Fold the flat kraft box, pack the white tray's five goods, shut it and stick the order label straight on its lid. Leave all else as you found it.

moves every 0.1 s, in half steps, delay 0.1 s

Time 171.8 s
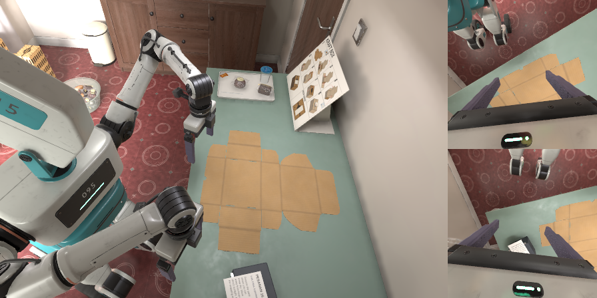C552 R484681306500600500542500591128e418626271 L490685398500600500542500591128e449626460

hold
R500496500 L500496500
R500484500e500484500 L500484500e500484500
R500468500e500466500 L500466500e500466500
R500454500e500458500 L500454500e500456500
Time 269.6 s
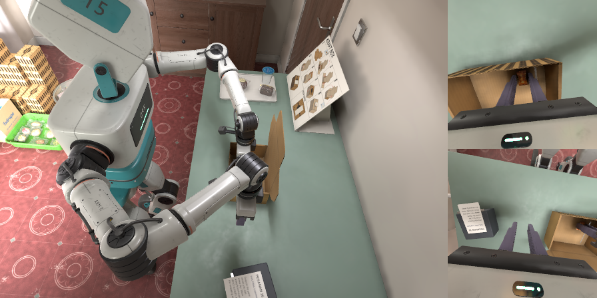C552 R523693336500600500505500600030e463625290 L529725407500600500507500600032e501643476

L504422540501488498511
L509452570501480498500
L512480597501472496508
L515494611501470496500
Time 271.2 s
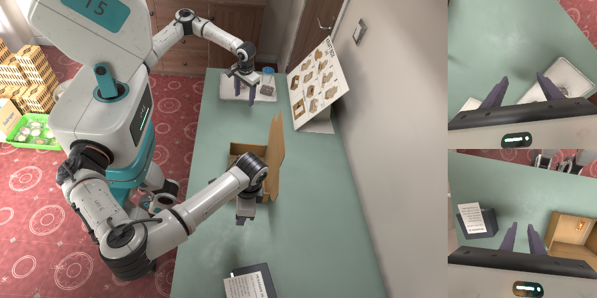C552 R523693336500600500505500600030e463625290 L536710495509599510430499571079e467639529

L504510617506468496504
L502512617505470498500
L502512617505470498505
L504510617506468496500
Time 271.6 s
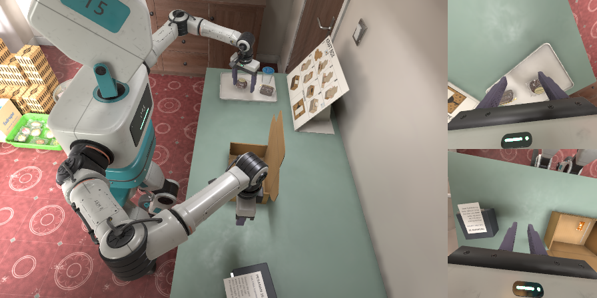C552 R523693336500600500505500600030e463625290 L537712521508599515415499552087e460642533

L503510608504470495500
L502506565503482497500
L503500520
hold
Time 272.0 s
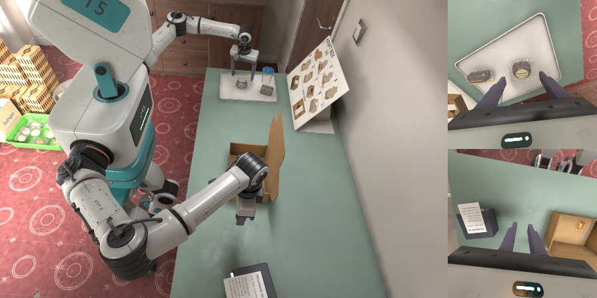C552 R523693336500600500505500600030e463625290 L537715542506598518406500534092e458645535

hold
hold
hold
L495520496
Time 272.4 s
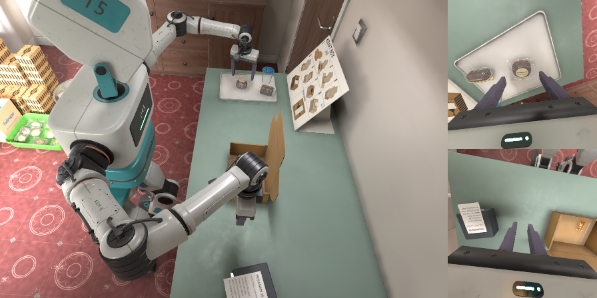C552 R523693336500600500505500600030e463625290 L537714542506598519406499534092e458644535

L492540493e495502502
L493550495
L499544497
L500532500
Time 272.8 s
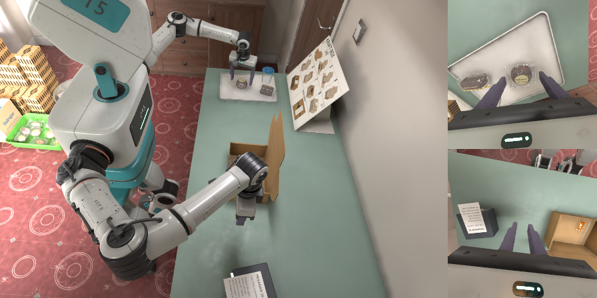C552 R523693336500600500505500600030e463625290 L536723541506598520406499534092e457645535

L500516500
hold
L500500500
L500500500500500500497
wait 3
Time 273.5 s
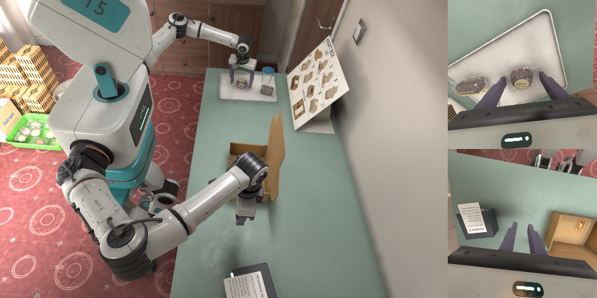C552 R523693336500600500505500600030e463625290 L536726541506598519406499534092e458646535

hold
L500500500500500500497
hold
L500500500500500500497
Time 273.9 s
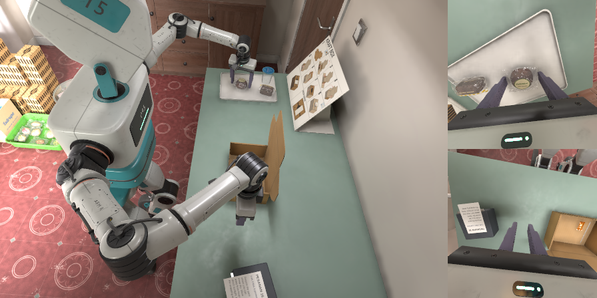C552 R523693336500600500505500600030e463625290 L536726541506598519406499534086e458646535

hold
L500500500500500500497
hold
L500500500500500500497
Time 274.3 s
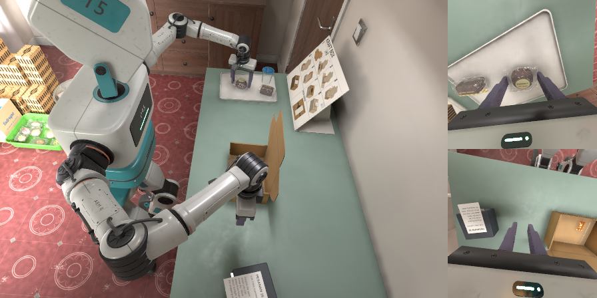C552 R523693336500600500505500600030e463625290 L536726541506598519406499534081e458646535

hold
L500500500500500500497
hold
L500500500500500500497
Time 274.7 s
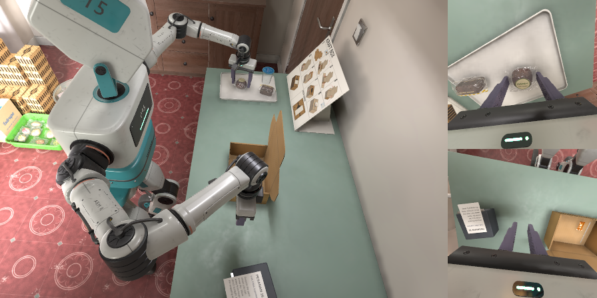C552 R523693336500600500505500600030e463625290 L536726541506598520406499534076e458646535

hold
L500500500500500500497
hold
L500500500500500500497
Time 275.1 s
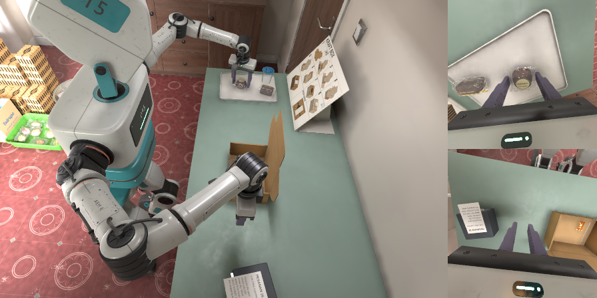C552 R523693336500600500505500600030e463625290 L536726541506598520406499534071e458646535

hold
L500500500500500500497
hold
L500500500500500500497
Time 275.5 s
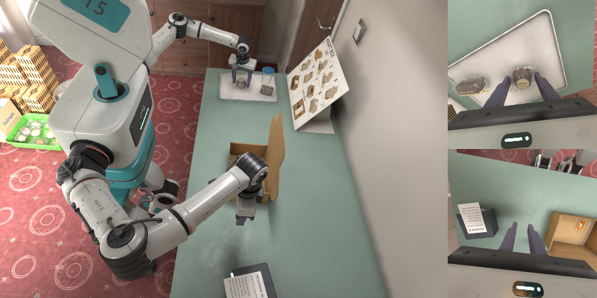C552 R523693336500600500505500600030e463625290 L536726541507598520406499534068e458646535

hold
L500502500500500500497
hold
L499500502500500500497
hold
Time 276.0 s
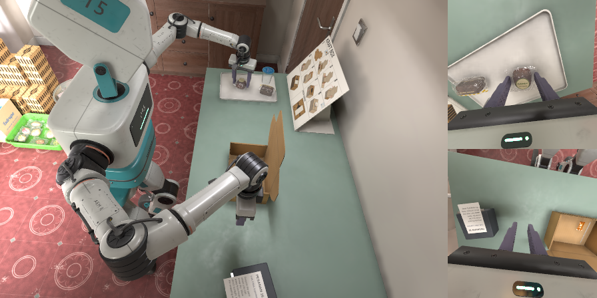C552 R523693336500600500505500600030e463625290 L536726541507598520406499534064e458646535

L500500500500500500497
hold
L500502500500500500497
hold
hold
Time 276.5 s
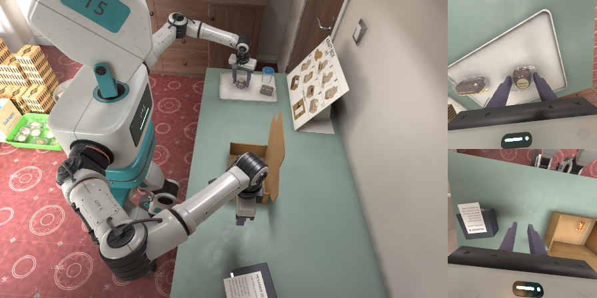C552 R523693336500600500505500600030e463625290 L536726541507598520406500534060e458646535

L500486500
L500470496500502500500
L503456469500510500500
L503450437500518500497
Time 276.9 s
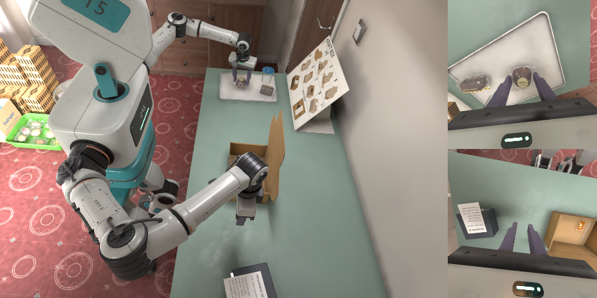C552 R523693336500600500505500600030e463625290 L536722540507598519407499536060e457646535

L504460407500524500500
L505478388500530500500
L506486380500532500500e528480483
L506486380497532501500
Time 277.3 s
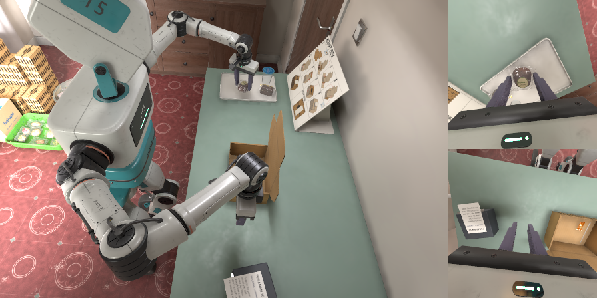C552 R523693336500600500505500600030e463625290 L537714518511598518416500554059e459644534

L506486380497532501500
L503488381499532502500
L503486381499532502500
L504486379498532499500
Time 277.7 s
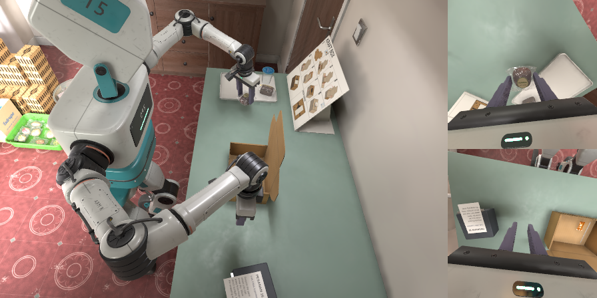C552 R523693336500600500505500600030e463626290 L538711492515598515432499573059e468639528

L506486380498532499500e548476454
L506486380497532501500
L506486380497532501500
L503486381498532499500
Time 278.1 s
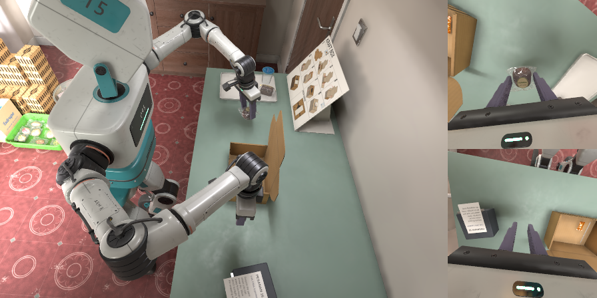C552 R523693336500600500505500600030e463625290 L539708465518598510452499588059e479635518

L503486381498532499500
L505486382500532500500e544484425
L506486380500532500500e540484419
L506486380498532499500e536492419
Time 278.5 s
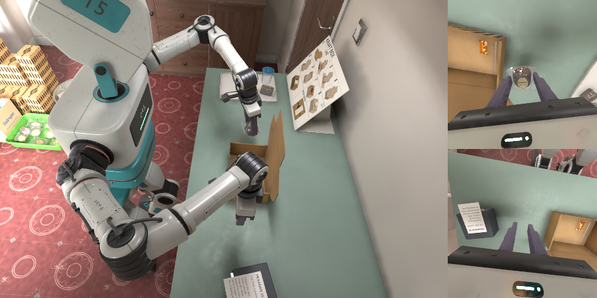C552 R523693336500600499505500600030e464625290 L540705438519598506475499597059e490632502

L505490384498532499500e529494419
L504496390498532499500
L503518411498526499500
L502544434498520499500
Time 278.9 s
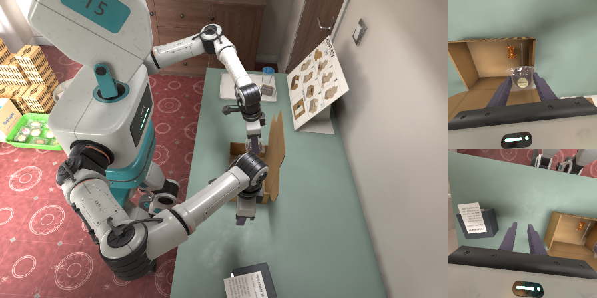C552 R523693336500600500505500600030e464625290 L541704413520598501499500600059e497630483

L502576462498512499500
L502594484498506499500
L502580494
L500552500
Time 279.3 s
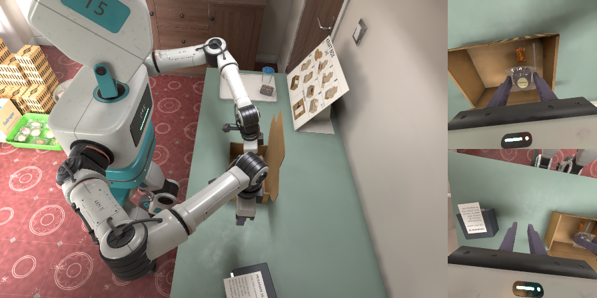C552 R523693336500600500505500600030e463625290 L542721405520598499507500600059e501639475

L499526502
L499512502500500500527
hold
L500502500
